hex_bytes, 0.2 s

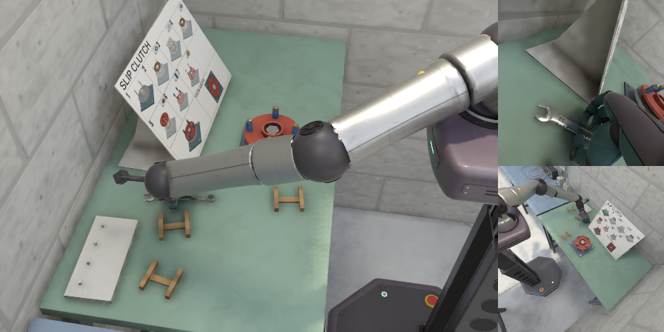R -175 1012 850, -2 100 6, 12 -5 99, 8, tips 17 31 107, 18 63 108, 6 43 74, -10 41 66, -22 39 59. Base. Camera 1875, 0 73 69, 100 0 0

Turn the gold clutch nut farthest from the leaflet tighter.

7F07F5758800800800EC2800800800800800800800800800800800800800800800800800800
